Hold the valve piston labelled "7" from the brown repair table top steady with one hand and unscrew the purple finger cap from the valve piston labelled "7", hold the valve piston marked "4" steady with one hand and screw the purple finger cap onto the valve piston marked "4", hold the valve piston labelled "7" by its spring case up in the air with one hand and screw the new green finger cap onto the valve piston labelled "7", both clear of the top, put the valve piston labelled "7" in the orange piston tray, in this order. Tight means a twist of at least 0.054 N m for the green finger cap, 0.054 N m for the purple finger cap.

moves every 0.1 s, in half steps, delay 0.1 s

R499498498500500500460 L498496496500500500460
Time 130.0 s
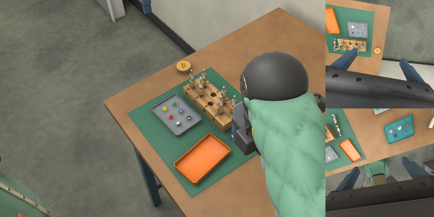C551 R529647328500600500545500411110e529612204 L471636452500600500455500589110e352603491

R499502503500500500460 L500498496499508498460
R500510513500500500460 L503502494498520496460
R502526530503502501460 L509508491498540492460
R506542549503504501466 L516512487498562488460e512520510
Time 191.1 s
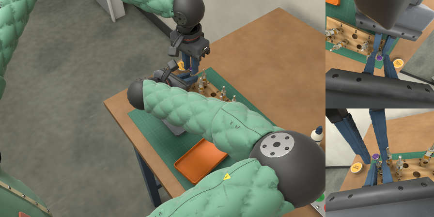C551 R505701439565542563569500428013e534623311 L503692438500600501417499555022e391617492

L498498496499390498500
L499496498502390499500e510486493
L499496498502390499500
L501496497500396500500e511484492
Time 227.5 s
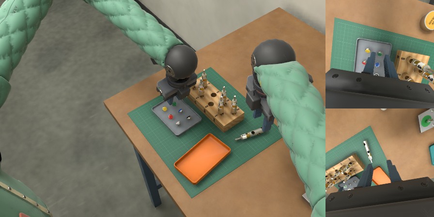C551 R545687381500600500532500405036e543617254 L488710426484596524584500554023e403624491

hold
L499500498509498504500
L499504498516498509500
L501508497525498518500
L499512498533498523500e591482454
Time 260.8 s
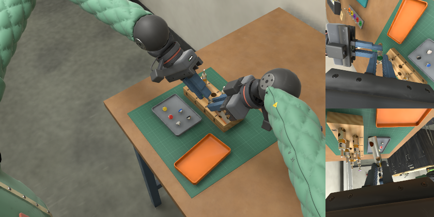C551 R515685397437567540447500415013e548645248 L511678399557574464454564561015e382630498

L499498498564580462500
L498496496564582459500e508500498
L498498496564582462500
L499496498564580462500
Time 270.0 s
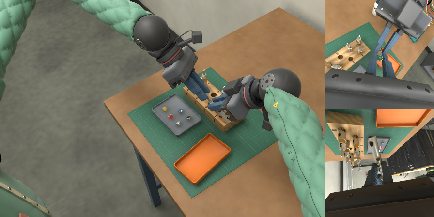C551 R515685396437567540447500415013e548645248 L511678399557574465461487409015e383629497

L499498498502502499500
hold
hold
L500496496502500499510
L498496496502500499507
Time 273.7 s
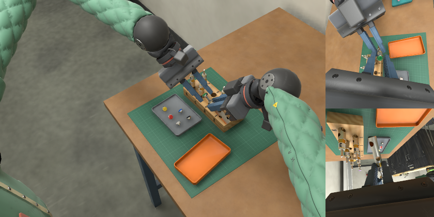C551 R515685396437567540447500415013e548645248 L511678399557574465419543459022e382630498

L500498496500500500493
hold
hold
L499496498500500500494
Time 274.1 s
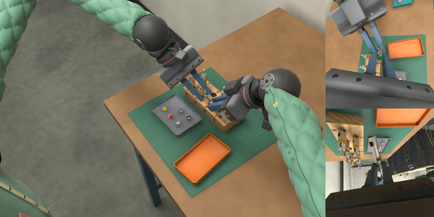C551 R515685396437567540447500415013e548645248 L511678399557574465419542458016e383630498

hold
L498496496500500500494
L498496496505506497500
L499496498527534483500e508498498
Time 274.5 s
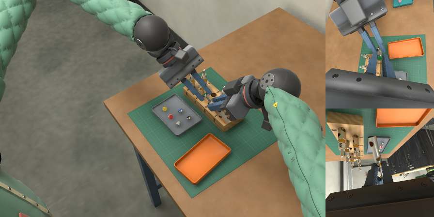C551 R515685396437567540447500415013e548645248 L511678399557574464419542459015e383630498

L499496498551564468500
L498496496562580463500
L498496496564582462500e507504501
L499498498565582461500
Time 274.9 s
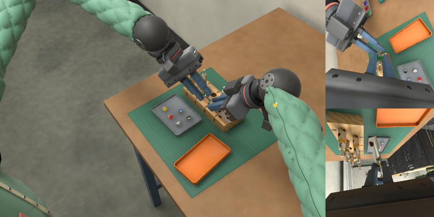C551 R515684396437567540447500415013e548645248 L511678398557574464426565517015e383630498

L499496498565582461500e510498497
L499496498565584461500
L498496496564582462500
L499496498564580462500e509504500
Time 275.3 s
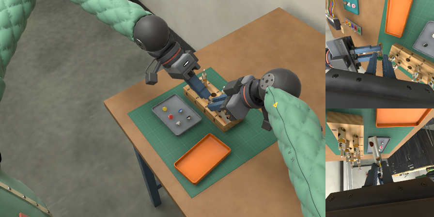C551 R515684396437567540447500415013e548645248 L511678399557574465477556580015e383630498

L499498498565582461500
L498496496564582462500e510498497
L498498496564580462500
L499496498565582461500
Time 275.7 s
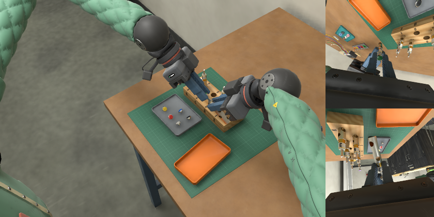C551 R515685397437567540447500415013e548645248 L511678399557574464543510590015e383629497

L499496498564582462500e509504500
L499496498564580462500
L498496496565582461500e509502500
L498498496564582462500
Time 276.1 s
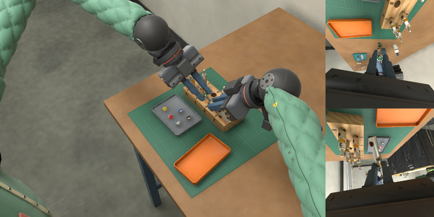C551 R515685397437567540447500415013e548645248 L511678399557574465581457541015e383629497

L499498498565582461500e510500497
L499498498563582460500
L499496498563582460500e506502499
L499496498564582462500
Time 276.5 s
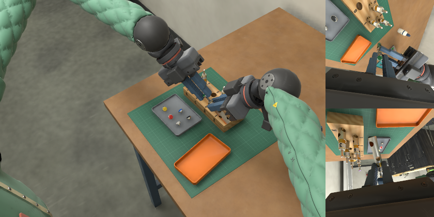C551 R515685396437567540447500415013e548645248 L511678399557574464565433465015e382629497

L498496496565582461500
L498496496564582462500e509504500
L499496498564582462504
L499496498564582459500e508502498
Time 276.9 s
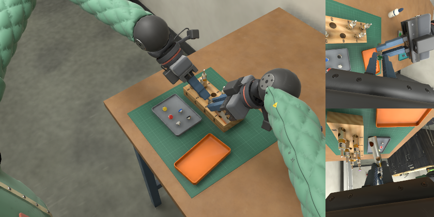C551 R515685396437567540447500415013e548645248 L511678399557574465507453412016e383629497

L498498496559578462500
L498498496538550478500
L499496498514518493500
hold
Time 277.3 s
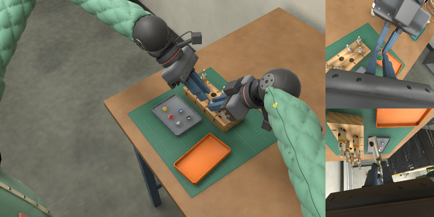C551 R515685396437567540447500415013e548645248 L511678399557574465460488409015e383629497

hold
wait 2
L498498496502500499513
hold
L498498496500500500500
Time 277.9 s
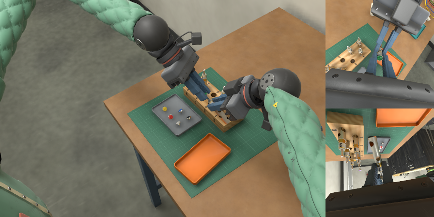C551 R515685396437567540447500415013e548645248 L511678399557574465460488409015e383629497

hold
L501496497
hold
hold
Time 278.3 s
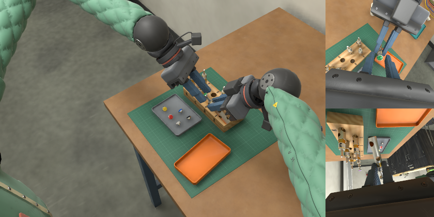C551 R515685396437567540447500415013e548645248 L512678399557574465460488409028e383629497

hold
L493492499
L488486504500500500532
R498498496501498497500 L478478514498498501500
R497500495502496495500 L467470524495494503500e463500503
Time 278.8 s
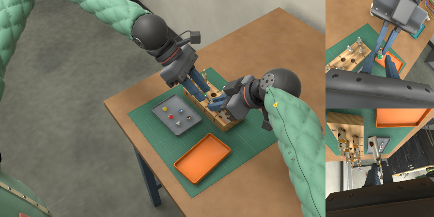C551 R515685396437567540447500415013e548645248 L510676400557574465460488409038e379630498

R493508486505488484500 L455464539489486506500
R488518477507476471500 L449466549487482509500
R483528468510464459500e498482510 L448470552487482509500
R482534462511456451500e497474508 L454474545487484509500
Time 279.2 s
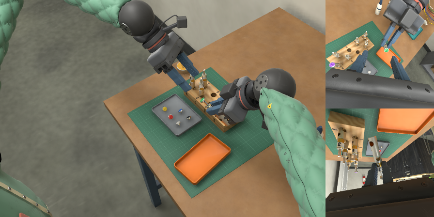C551 R513688393443575535459511409013e548642248 L500670409557574465470479407060e363632500

R481536456509450448500e497474508 L467482531490488507500
R483534455505446450500e498476513 L482490516495492503500
R483536455502442452500e498476517 L494494505498496501500
R482534457498442454500e497474524
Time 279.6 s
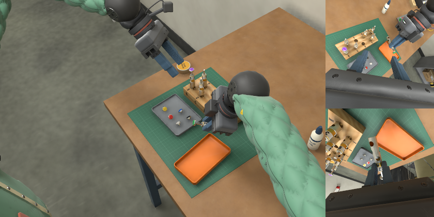C551 R509696384464591522504524403013e547635248 L494667416557574465479472406060e355634500

R480534458495440455500e497472529
R480530458492442459500
R484532461489446465500
R488530468488454473500 L498498496
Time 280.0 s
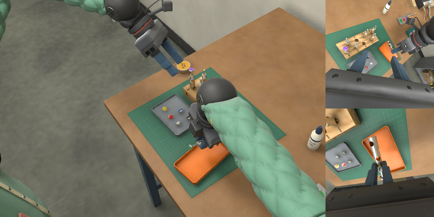C551 R505704376489599507551511415013e546629253 L494667416557574465479472406060e355633500

R491526478492470481500 L499498498
R495516487495486491500
hold
hold
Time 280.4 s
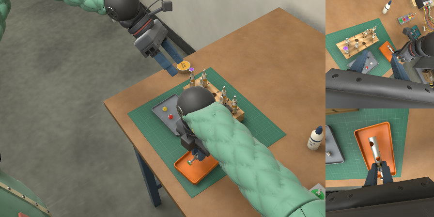C551 R504710372500600500568500426013e546629256 L494667416557574465479472406060e355634500

L498496496
R497498499502500499500
R499498498
hold
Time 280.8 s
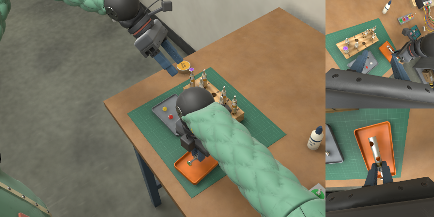C551 R504710372500600500568500426013e546629256 L494667416557574465479472406060e355634500

hold
hold
R499506498500502500500
R497518499500504500500e502510512
R499526498500506500500
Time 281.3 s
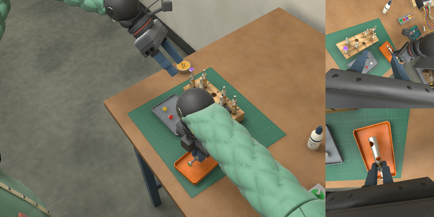C551 R503712372500600500567500425013e546629257 L494667416557574465479472406060e355634500

R499528498
R499522498
R499514498500500500519
R499506498
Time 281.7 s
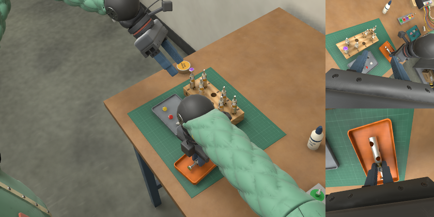C551 R503717372500600500565500424013e547632258 L494667416557574465479472406060e355634500

R499500498
hold
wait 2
R499488498
R499476498
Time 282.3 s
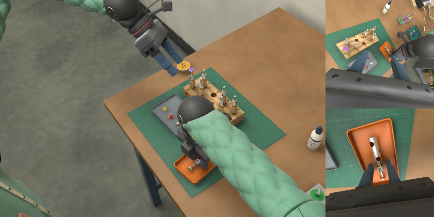C551 R504717372500600500565500424032e547632258 L494667416557574465479472406060e355634500

R499456498
R498438496502500499528e495472494
R500418496e490460494
R499406498e490460494
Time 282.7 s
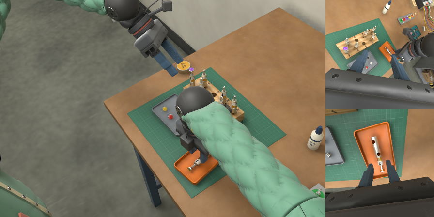C551 R504705372500600500565500424035e545625256 L494667416557574465479472406060e355633500

R499406498e490462494
R499414498e491466496
R499438498e493478499
R501460497e495486503
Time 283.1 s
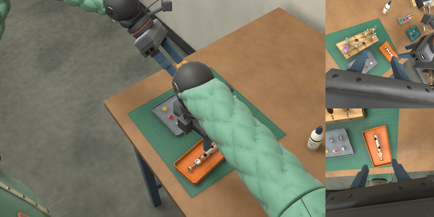C551 R503687373500600501565500424060e543616253 L494667416557574465479472406060e355633500

R500482496e500500504
hold
hold
hold
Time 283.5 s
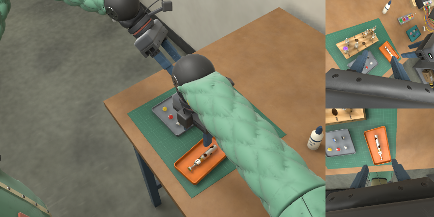C551 R504685372500600500565500424060e542615253 L494667416557574465479472406060e355633500

hold
hold
hold
hold
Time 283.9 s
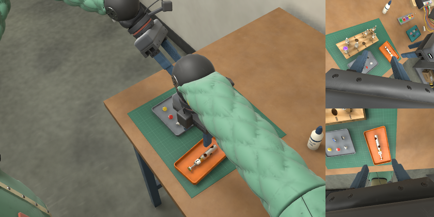C551 R504685372500600500565500424060e542615253 L494667416557574465479472406060e355633500

hold
hold
hold
hold
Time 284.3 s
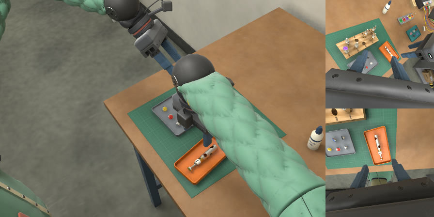C551 R504685372500600500565500424060e542615253 L494667416557574465479472406060e355633500

done
